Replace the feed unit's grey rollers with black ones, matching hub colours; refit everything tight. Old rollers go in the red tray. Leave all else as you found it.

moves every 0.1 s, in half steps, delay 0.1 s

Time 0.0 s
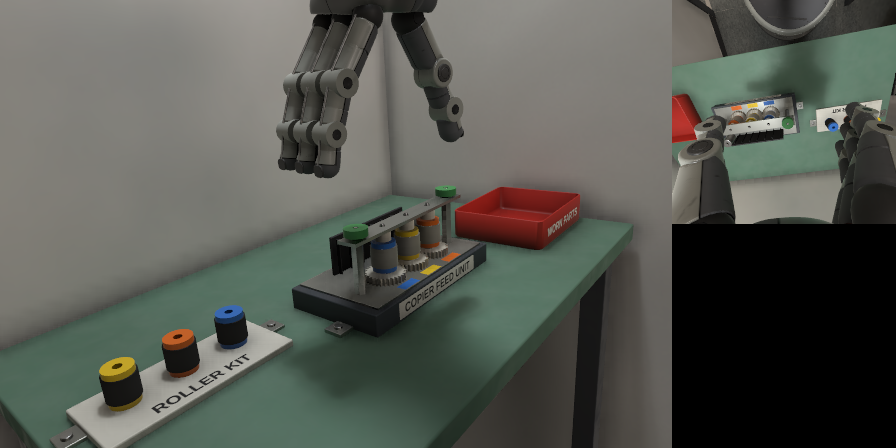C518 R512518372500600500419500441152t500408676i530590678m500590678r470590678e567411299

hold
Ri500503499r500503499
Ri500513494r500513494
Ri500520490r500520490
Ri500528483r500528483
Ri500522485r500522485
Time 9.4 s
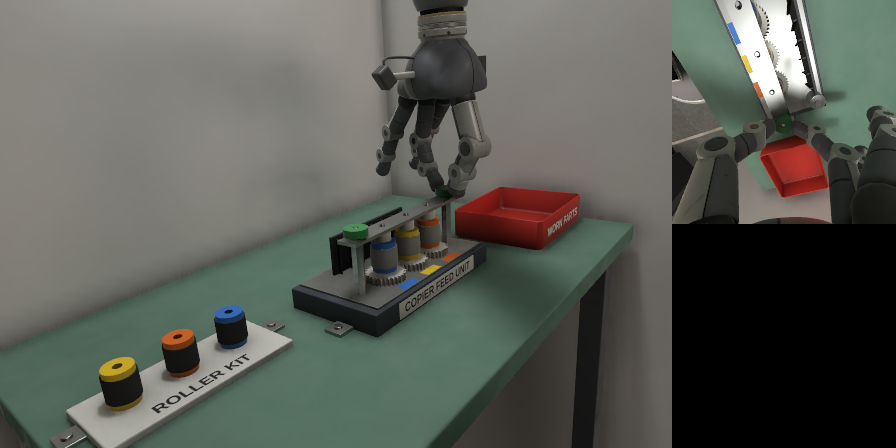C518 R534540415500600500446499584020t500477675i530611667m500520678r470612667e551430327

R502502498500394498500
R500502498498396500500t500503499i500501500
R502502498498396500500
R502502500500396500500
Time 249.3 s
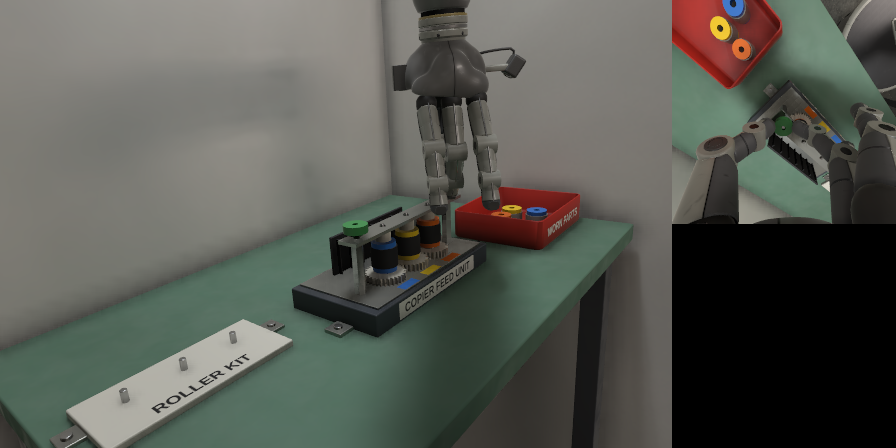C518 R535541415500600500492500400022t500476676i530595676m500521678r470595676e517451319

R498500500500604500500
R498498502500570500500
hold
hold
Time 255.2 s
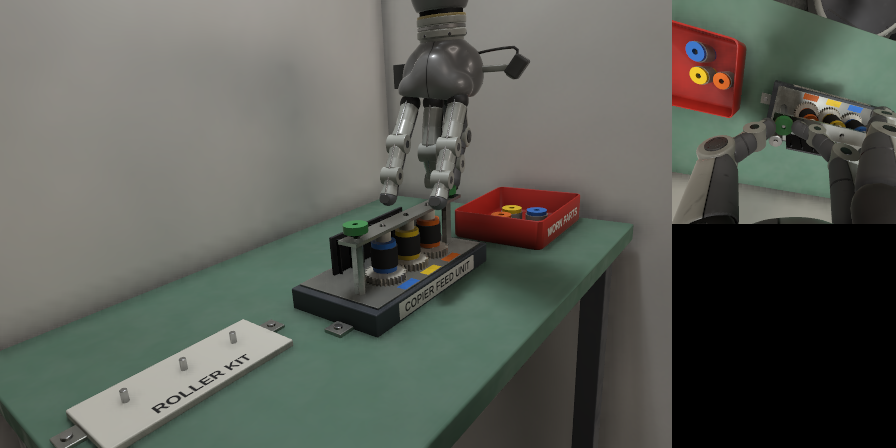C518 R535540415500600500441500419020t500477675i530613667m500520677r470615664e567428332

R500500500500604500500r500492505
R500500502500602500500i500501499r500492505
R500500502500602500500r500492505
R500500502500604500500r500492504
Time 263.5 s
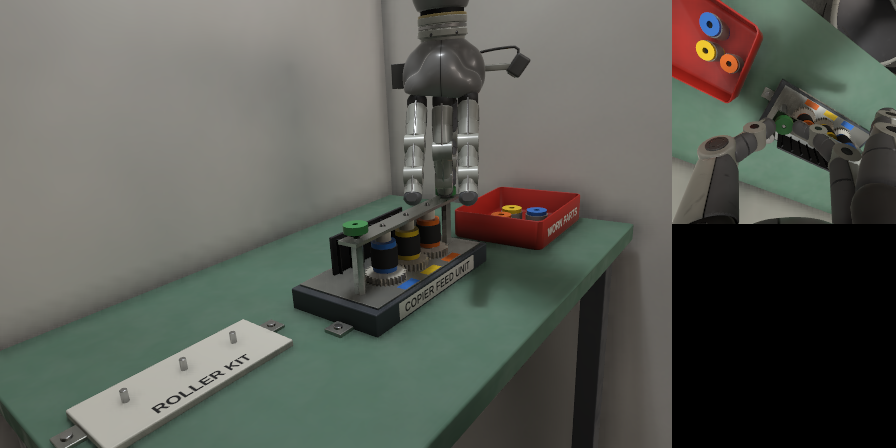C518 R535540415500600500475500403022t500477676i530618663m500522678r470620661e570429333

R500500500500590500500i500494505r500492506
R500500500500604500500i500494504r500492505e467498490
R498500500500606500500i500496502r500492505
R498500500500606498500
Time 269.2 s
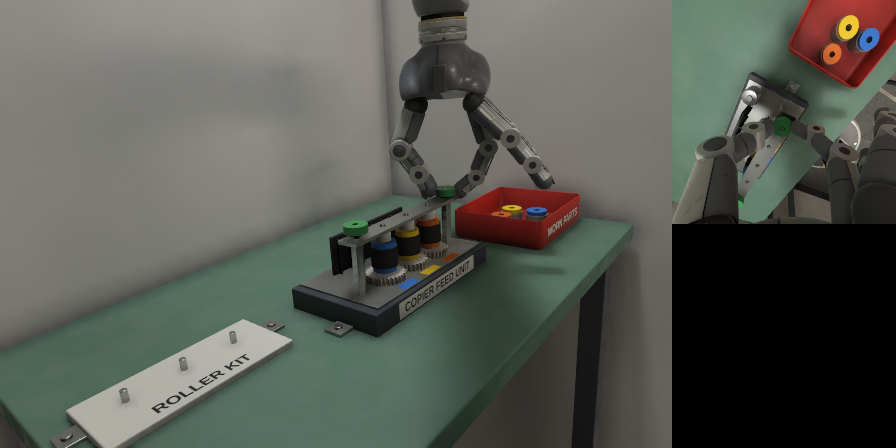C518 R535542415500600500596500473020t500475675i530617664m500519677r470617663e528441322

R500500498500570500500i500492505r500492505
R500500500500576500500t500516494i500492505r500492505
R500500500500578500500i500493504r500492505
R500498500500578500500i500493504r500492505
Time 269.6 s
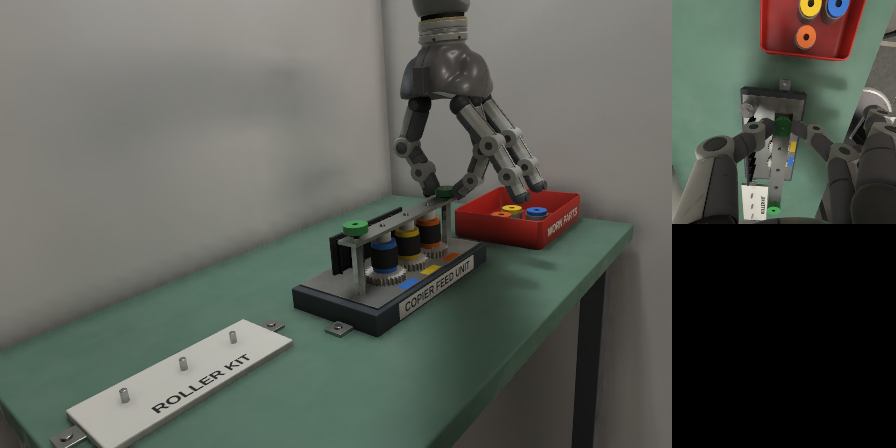C518 R535542415500600500573500432020t500476675i530607670m500519677r470608669e523445321

R500498500500558500500i500494503r500492504
R500500500500526500500i500495503r500494503
Ri500496502r500495502
hold
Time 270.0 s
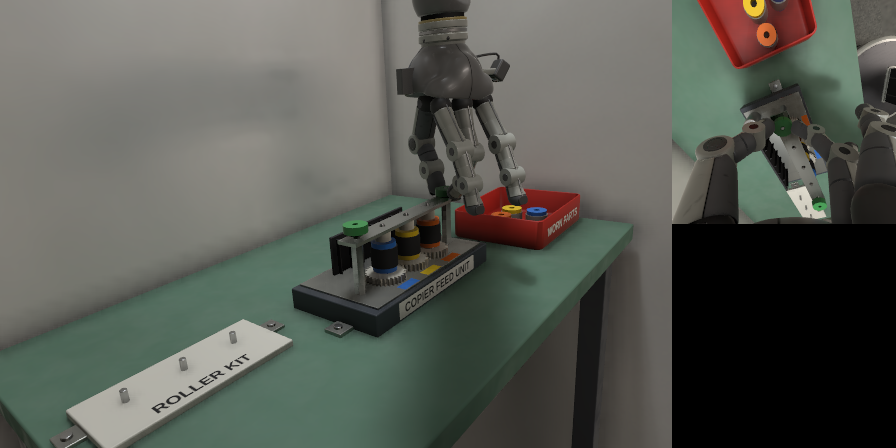C518 R535542415500600500539500408020t500476675i530600674m500519677r470598675e519450320

hold
Rt500508497m500487495
Rt500500501i500501499m500499500r500501499
Rt500498500m500501500
Rt500497500m500502500
Rt500496499i500501500m500503499r500501500
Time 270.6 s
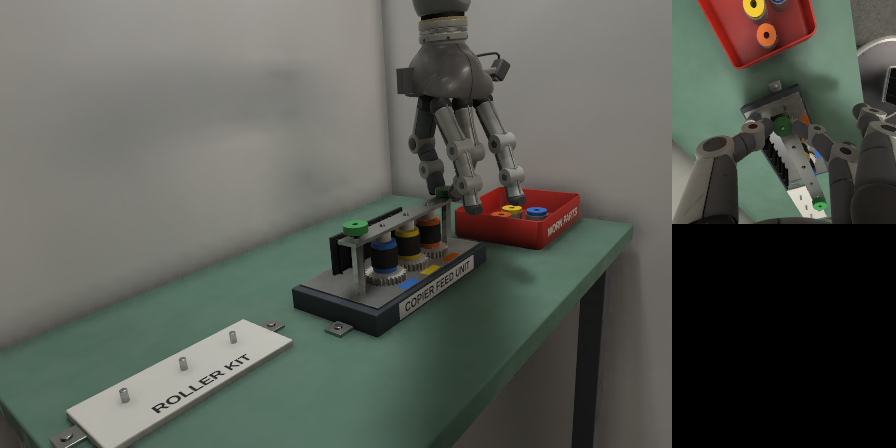C518 R535542415500600500539500408024t500474676i530598675m500521678r470596675e519450320

Rt500495500i500508496m500507500r500508496
Ri500515491m500507500r500514492
Rt500498501i500516490r500516490
R500490500i500516489r500515491
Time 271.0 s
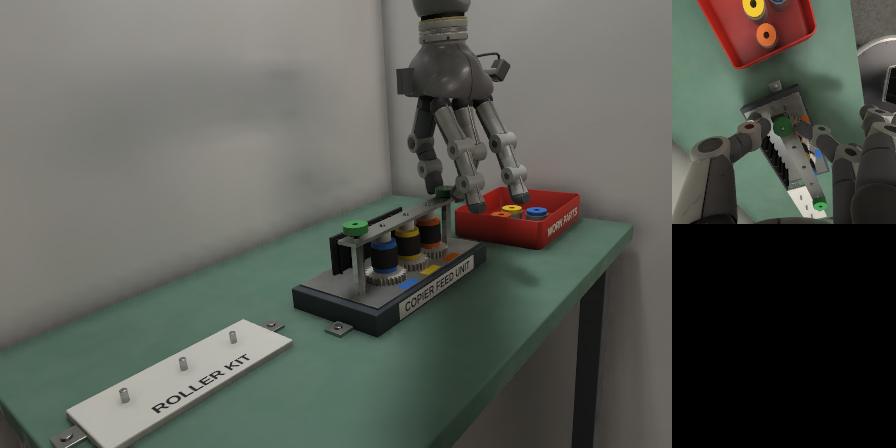C518 R535542415500600500539500408035t500470676i530608669m500527678r470606670e519450320

R500472500i500512491r500511493
R498464498500480500500i500508493r500509493
R493466495500442500500r500507494
R491476489500414500500i500503497
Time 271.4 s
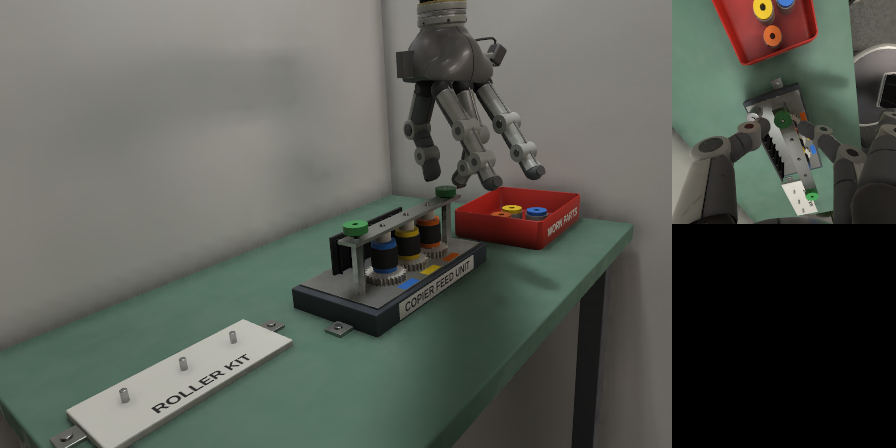C518 R534536414500600500550500414036t500469676i530622659m500529678r470620661e521447319

R486484482500404500500
R482492480500404500500
R481496478500402500500
R481498478500402500500
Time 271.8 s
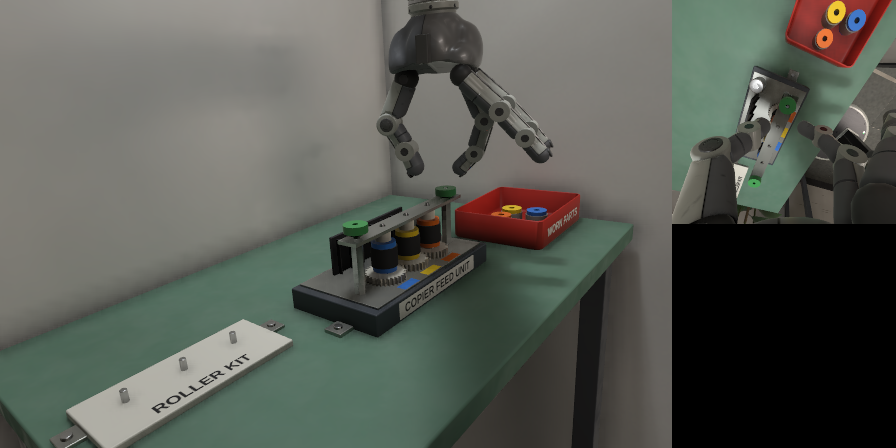C518 R531533411500600500596500470036t500469676i530624657m500529678r470624657e528437316

R479498478500402500500
R479500478500402500500
R481500478498404500500
R481500478498404500500
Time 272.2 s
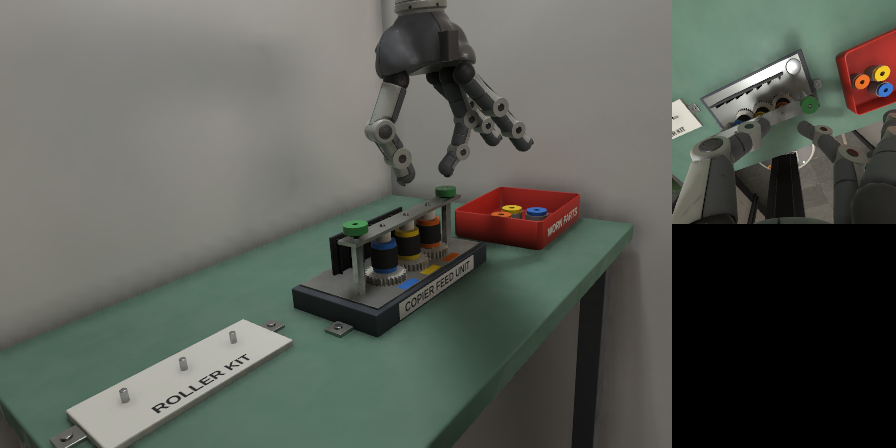C518 R526533406500600500589500546036t500469676i530624657m500529678r470624657e536430314

R481500478500402500500e523482491
R481500478500402500500
R481500478500402500500
R482500480498402500500
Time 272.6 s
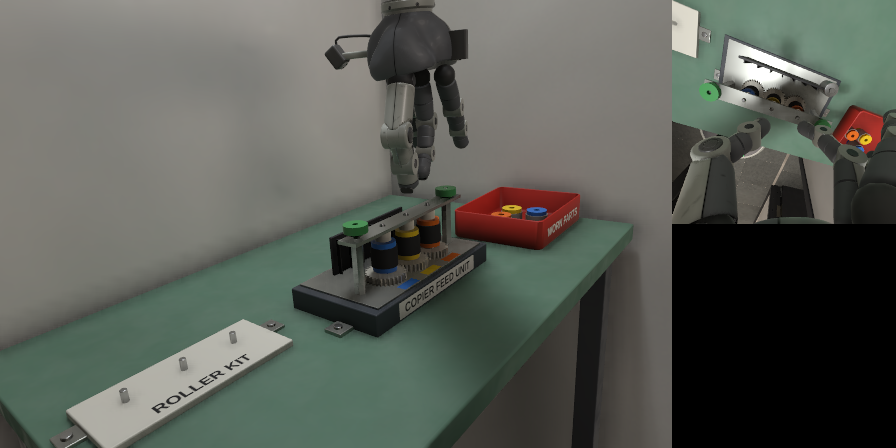C518 R522533401501600500533500595036t500469676i530624657m500529678r470624657e542425312

R481498478498404500500
R479500476500404500500
R481500478500402500500
R481500478498402500500
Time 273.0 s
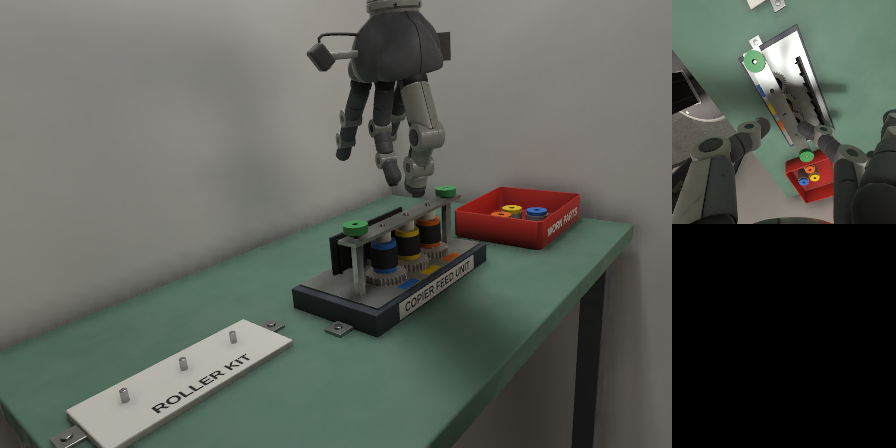C518 R518533396500600500458500591036t500469676i530624657m500529678r470624657e547422311

R481500478498402500500
R481500478500402500500
R482500480500402500500
R479500478498402500500
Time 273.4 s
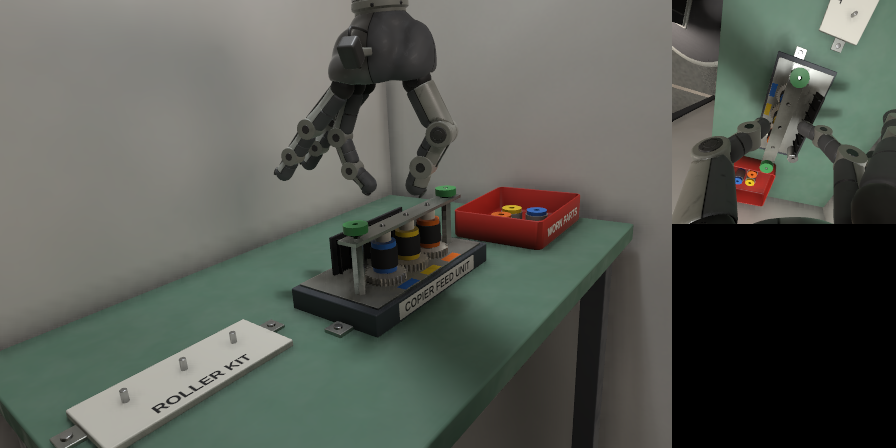C518 R514533391500600500407500536036t500469676i530624657m500529678r470624657e552420311

R479500478498404500500
R481500478500402500500e507494495
R481500478500402500500
R479500478500402500500
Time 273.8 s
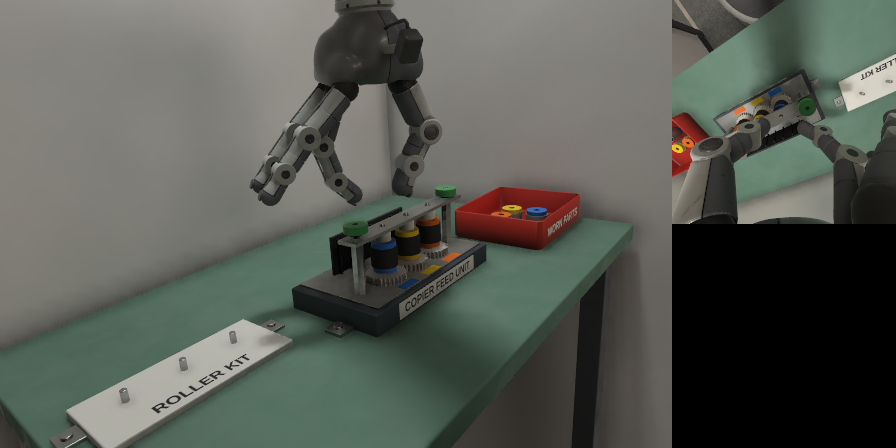C518 R509533386500600500408500461036t500469676i530624657m500529678r470624657e555419311

R482502480500402500500
R484506480498402500500
R484510480498404500500
R486516484500410500500
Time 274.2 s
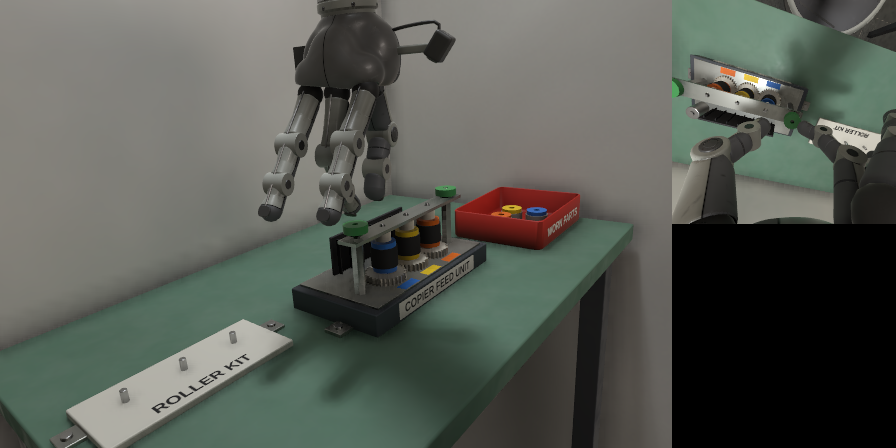C518 R505534381500600500461500408036t500469676i530624657m500529678r470624657e557418312

R491524489500420500500
R493528495500446500500
R498524498500478500500
R500514500
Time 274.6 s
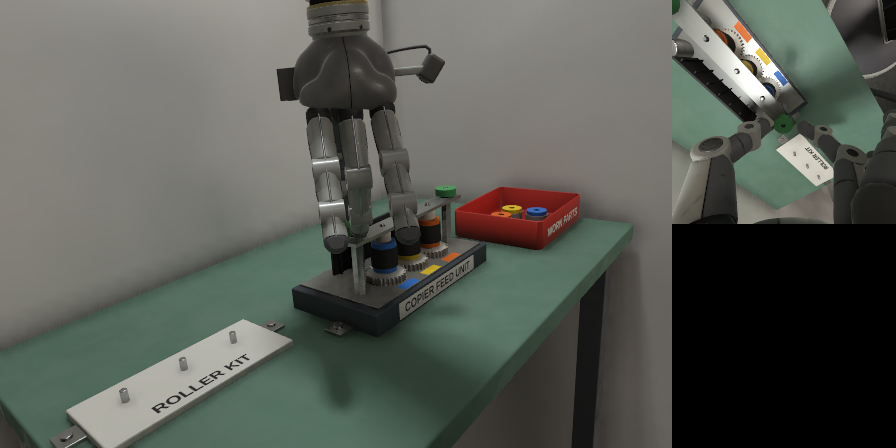C518 R503539379501600500511500401036t500469676i530624657m500529678r470624657e558419314

hold
hold
hold
Rt500506500m500496501
hold
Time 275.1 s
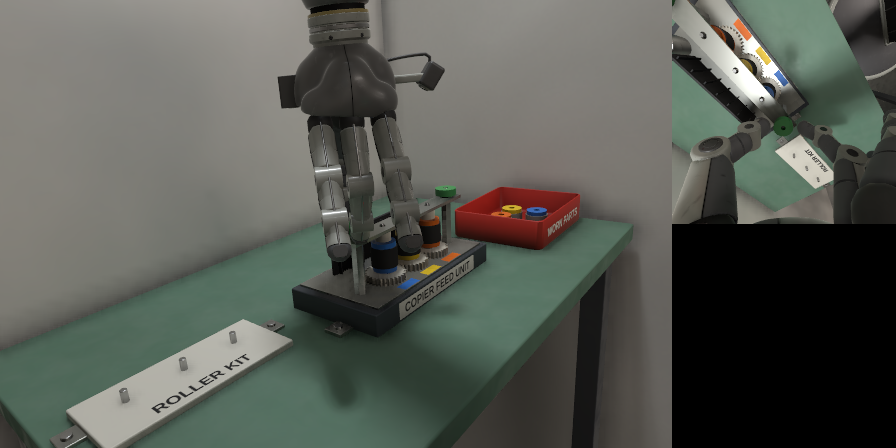C518 R503540379501600500511500401036t500469676i530624657m500529678r470624657e558420315

Rt500506499m500495500
Rt500506500m500494500
Rt500502500m500494500
Rt500501500m500495500
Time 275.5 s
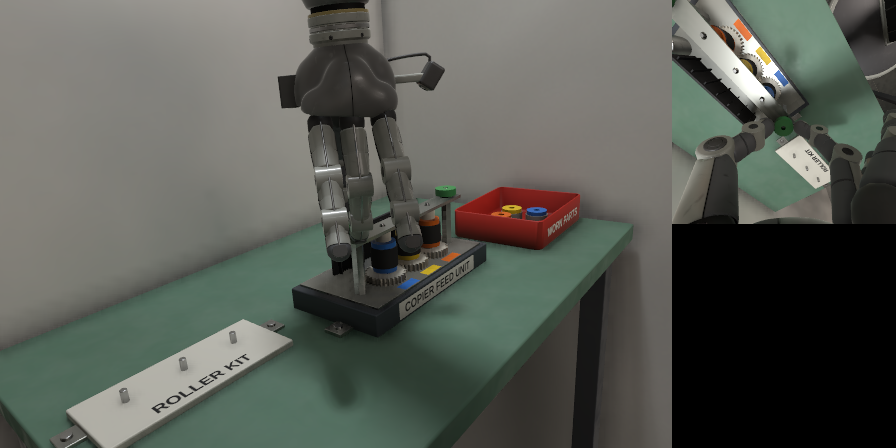C518 R503540379500600500511500401024t500475676i530624657m500523678r470624657e558420315

Rt500502499m500498499
Rt500507498i500497502m500492497r500497502
Rt500511496i500493506m500486494r500493506
Rt500514495i500492506m500482493r500493506
R500500498500522500500i500492506r500492506
R500500498500566500500i500492506r500492506
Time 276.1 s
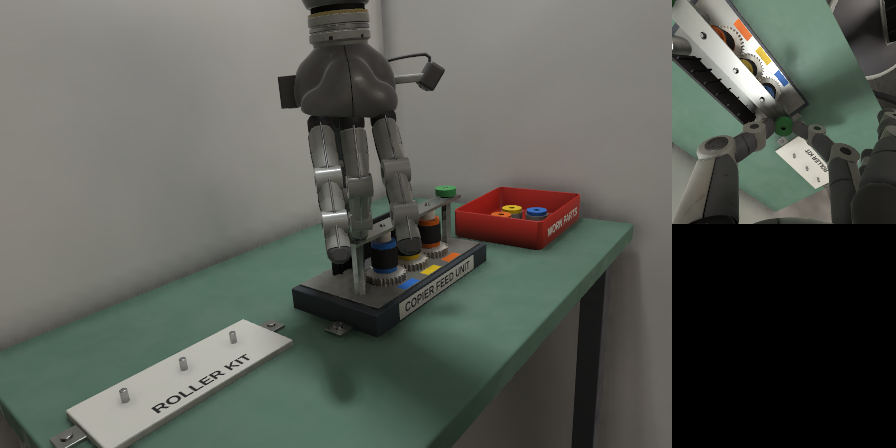C518 R503540379501600500511500401021t500476676i530619661m500520678r470619662e558420315

R500498500500594502500t500512496i500492505r500492506
R500498500500602502500i500492505r500492505
R500500500500604500500i500492505r500492505e476500485
R498500500500604500500i500493504r500492505
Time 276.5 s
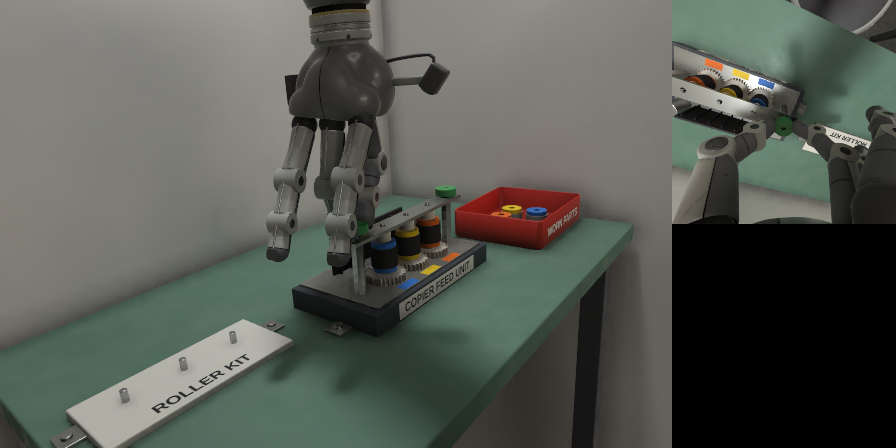C518 R503540379500600500450500414020t500477676i530609668m500520678r470610668e555420313

R500498500500602500500i500493504r500492505
R500498502500602500500i500493504r500493504
R500500502500604500500
R500500502500602500500i500494503
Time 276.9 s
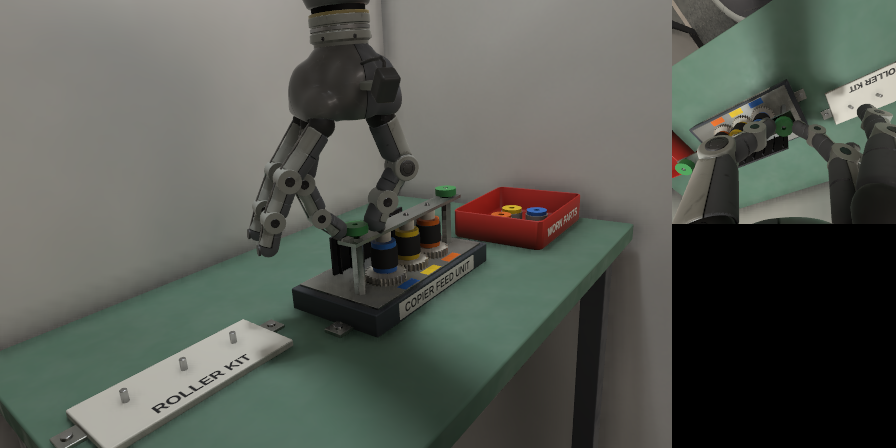C518 R503540379500600500403500477020t500477676i530601673m500520678r470600674e551420310

R500500502500602500500
R502498502500604500500
R502498502500604500500e474506483
R502500502500604500500
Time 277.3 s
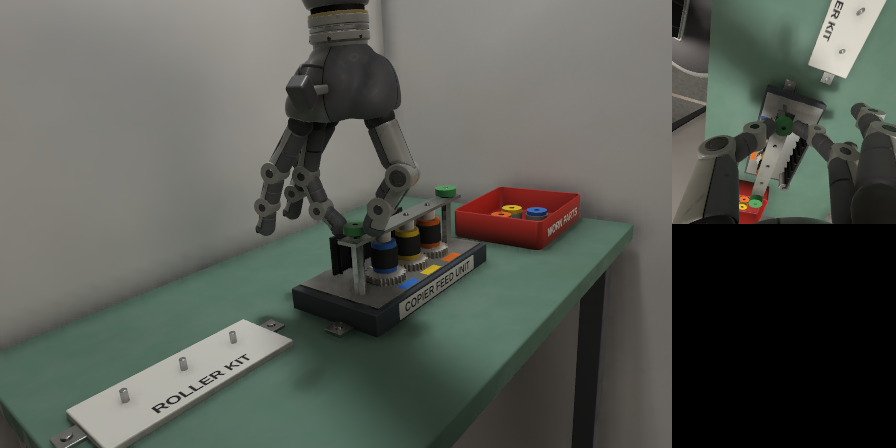C518 R503540379500600500416500554020t500477676i530596675m500520678r470598675e547420307

R502500502500606500500
R502500502500608500500
R504500502500608498500
R504500502500608498500
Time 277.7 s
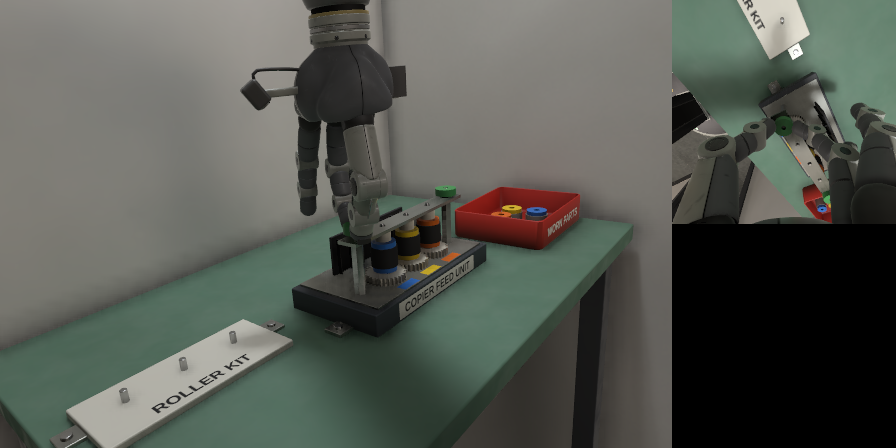C518 R503540379500600500483500598020t500477676i530595676m500520678r470598675e541422303

R504500502500608500500
R504500502500608500500
R504500500500608500500e465514476
R504500500500608500500
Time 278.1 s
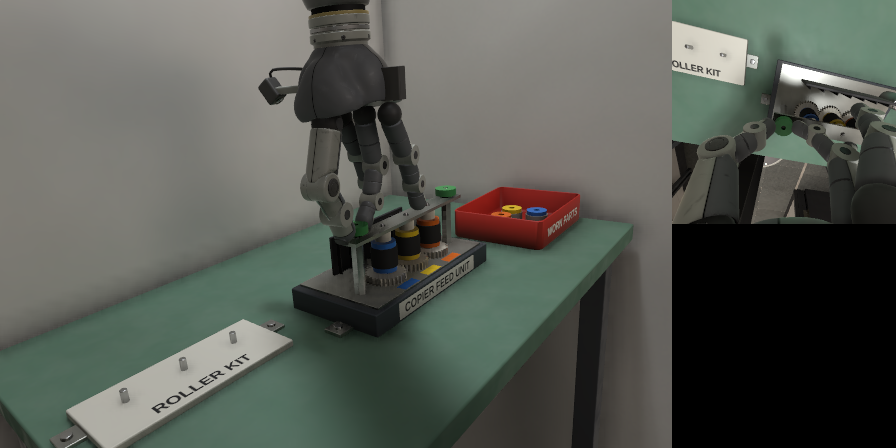C518 R503540380500600500562500579020t500477676i530595676m500520678r470598675e535424299

R504500500500608498500
R504500500500610498500
R502500498500608500500
R502500498500608500500
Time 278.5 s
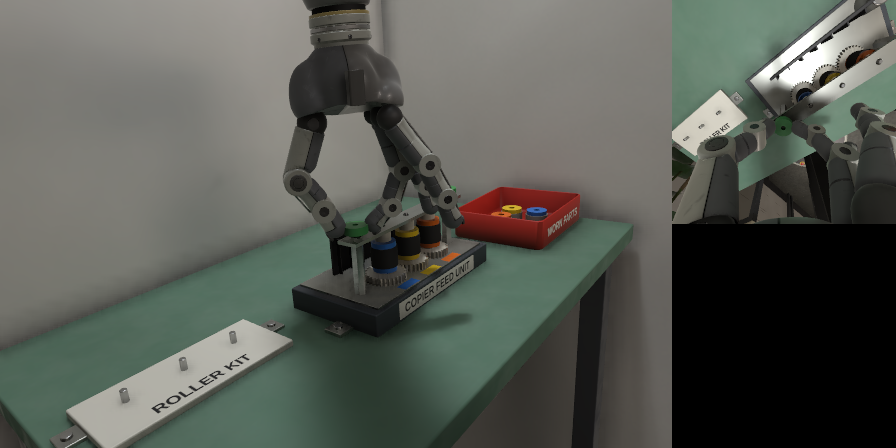C518 R503540380500600500600500506020t500476676i530595676m500520678r470598675e526428294

R502500500500608498500
R502500498500608498500
R502500498500608500500
R500500500500608500500
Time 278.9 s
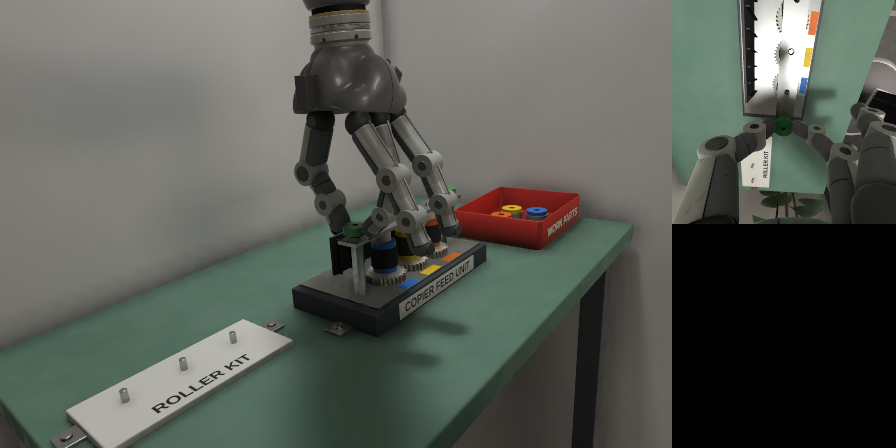C518 R503540379500600500570500429020t500476676i530595676m500520678r470598675e517435289

R500500500500608500500
R500500500500608500500
R500500500500602500500
R500500500500564500500
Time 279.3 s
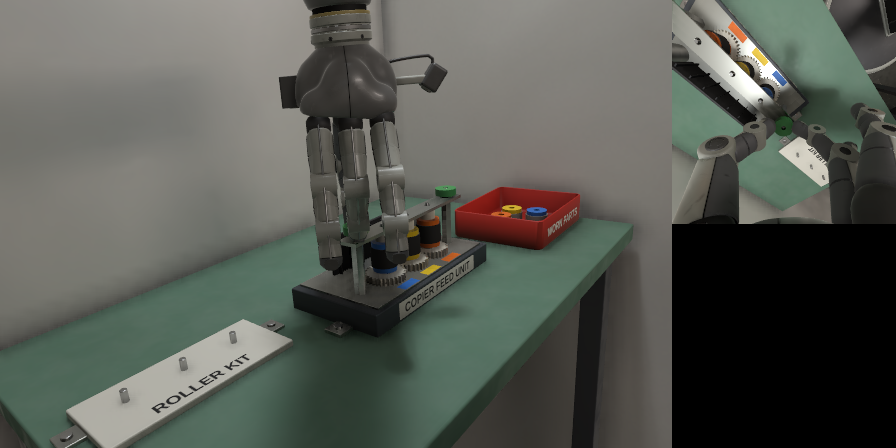C518 R503541379500600500494500400020t500477676i530595676m500520678r470598675e506446284

R500498502500522500500
hold
hold
R500500500t500509497m500486495r500499500e494510501
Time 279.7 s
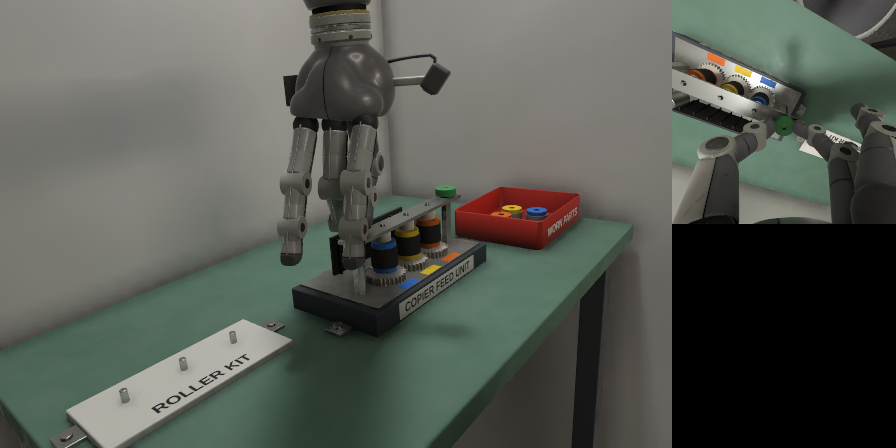C518 R503540379500600500465500406020t500477676i530595676m500521678r470598675e503451283

R500500500500496500500t500504499m500495498e490516499
Rt500499500m500501500r500501500e490516499
R500498500500488500500t500498500m500502500r500501500
R500498500500452500500t500497500m500503500e513482505
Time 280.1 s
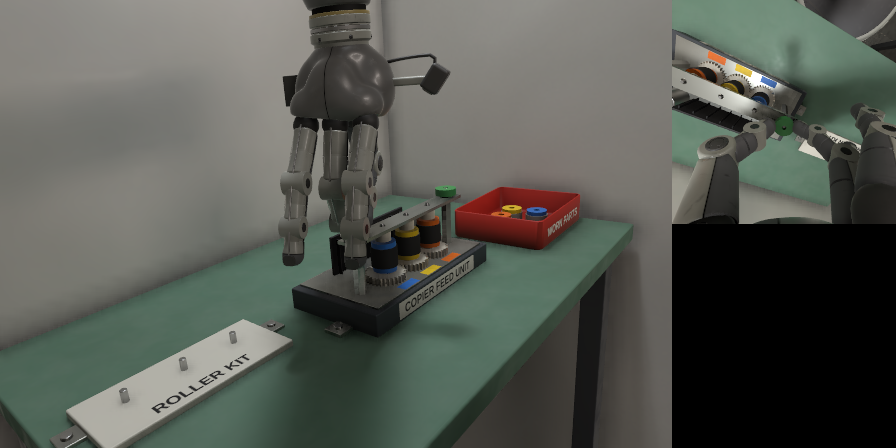C518 R503540379500600500466500406022t500476676i530595676m500522678r470598675e501453282

R502498500500416500500t500496500m500503500
R502498500500400500500t500496500m500503500
R502498500500394500500i500502499r500501499
R500500500500392500500i500514493r500513492
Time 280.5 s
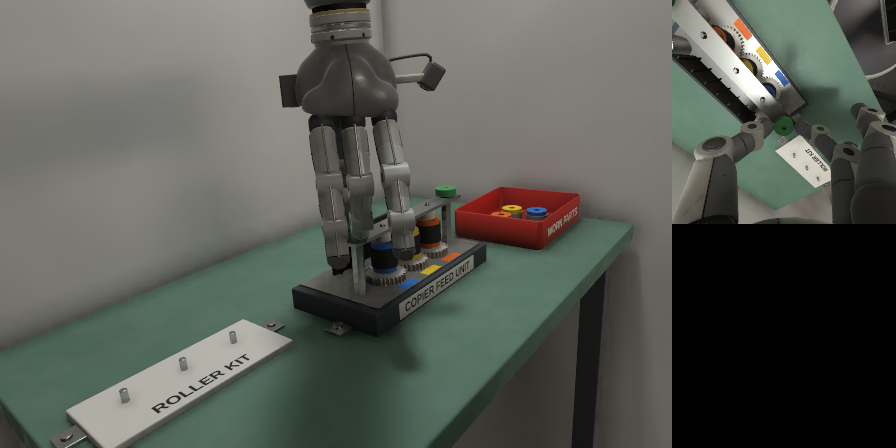C518 R503540379500600500521500402030t500472676i530595676m500525678r470599675e507446284

R500500500500392500500i500520489r500516490
R502498500500400500500r500516490
R502498502500408500500i500515489r500515489e549456525
R500500502500406500500i500511491
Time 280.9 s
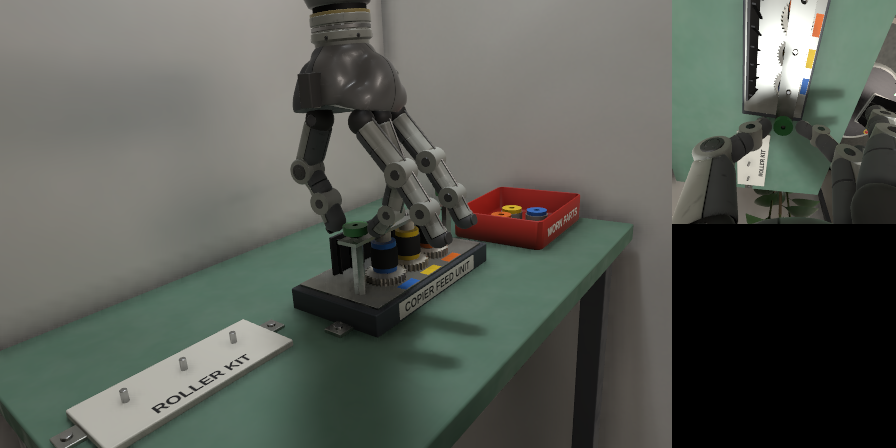C518 R503540379500600500586500449032t500471676i530613667m500526678r470613666e517435289

R500498502500398500500r500507494
R500498500500394500500i500505496
R500500500500394500500
R500500500500392500500
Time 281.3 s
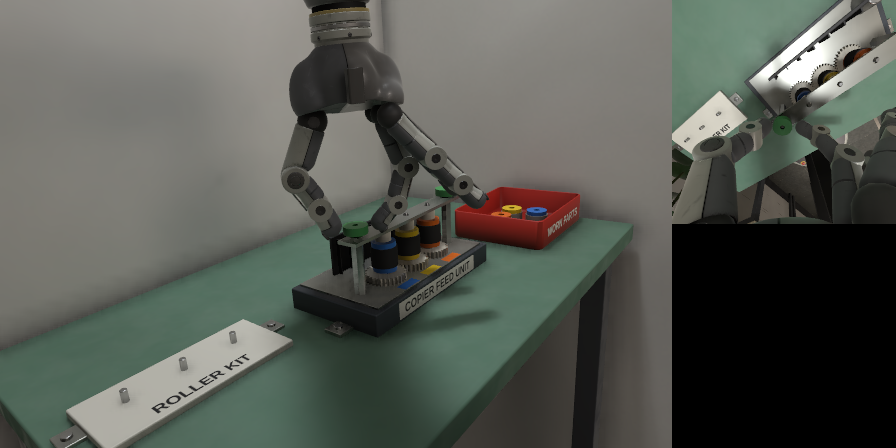C518 R503540380500600500597500525032t500471676i530624658m500526678r470624658e527427295

R500500500500392500500
R500498500500394500500
R500498500498394500500
R500500500498392500500
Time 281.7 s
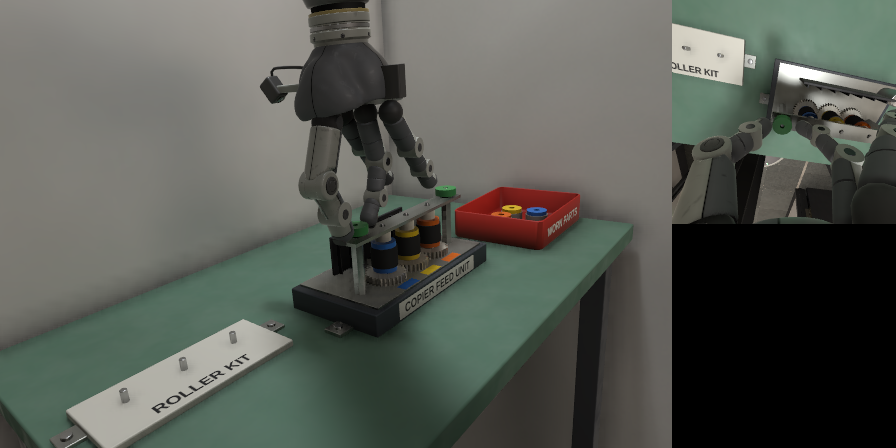C518 R503540380501600500546499589032t500471676i530625657m500526678r470624657e535423299

R500500500500392502500
R500500500500392500500
R500500500500392500500e520496514
R498500500498394500500
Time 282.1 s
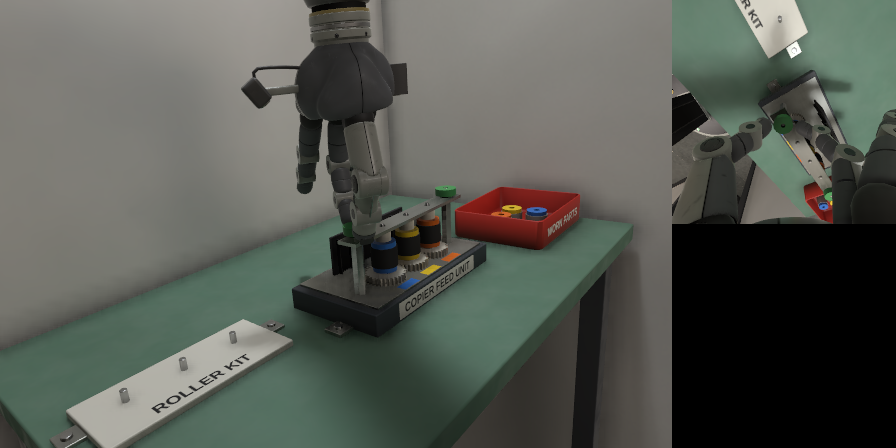C518 R503540380500600500464500593032t500471676i530625657m500526678r470624657e542421304

R500500498500398500500
R502498500500398500500
R500498500500398500500
R500500500500398500500
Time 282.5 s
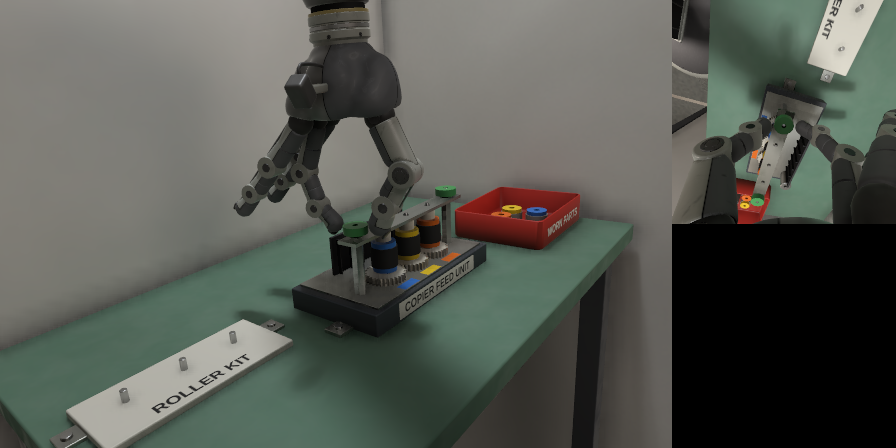C518 R503540380500600500407500537032t500471676i530625657m500526678r470624657e547420307

R500502498500398500500
R500500498500398500500
R500500500500398500500
R502500500500398500500
